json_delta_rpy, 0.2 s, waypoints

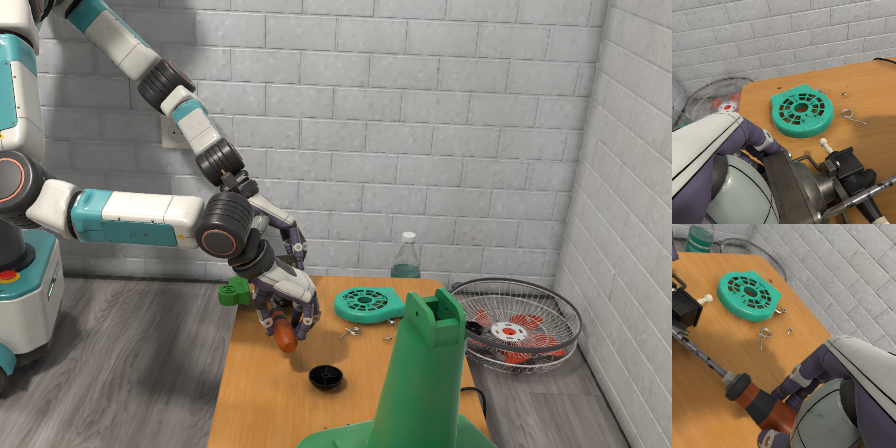R 574 -528 337, -6 2 -100, 99 13 -5, 26, tips 16 24 122, 22 65 123, 4 66 122, -12 64 119, -27 62 108. L 589 -307 331, -6 -47 -88, -100 -1 7, 72, tips 15 -4 123, 21 -92 122, 4 -91 123, -12 -89 120, -28 -85 106. Camera 435 -1469 951, 20 89 -41, 98 -20 4

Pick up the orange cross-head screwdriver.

{"right": {"position": {"x": 0.1, "y": 3.1, "z": 0.4}, "rotation": {"roll": 0.1, "pitch": 0.0, "yaw": 0.0}, "grip": 0.12, "thumb": {"thumb_x": 4.7, "thumb_y": 45.0, "thumb_z": -25.0}, "index": {"index_x": -2.5, "index_y": -31.0, "index_z": -12.0}, "middle": {"middle_x": 0.2, "middle_y": -9.9, "middle_z": -3.9}, "ring": {"ring_x": 0.4, "ring_y": -5.1, "ring_z": -1.3}, "little": {"little_x": 0.2, "little_y": 0.7, "little_z": 0.0}}, "left": {"position": {"x": -2.2, "y": 0.3, "z": -3.6}, "rotation": {"roll": 0.2, "pitch": -0.2, "yaw": -0.1}, "grip": 0.62, "thumb": {"thumb_x": -1.2, "thumb_y": -49.0, "thumb_z": -14.0}, "index": {"index_x": -0.9, "index_y": 31.6, "index_z": -1.0}, "middle": {"middle_x": 0.9, "middle_y": 14.5, "middle_z": -1.1}, "ring": {"ring_x": -0.1, "ring_y": 6.1, "ring_z": -0.1}, "little": {"little_x": 0.1, "little_y": -0.1, "little_z": 0.4}}}
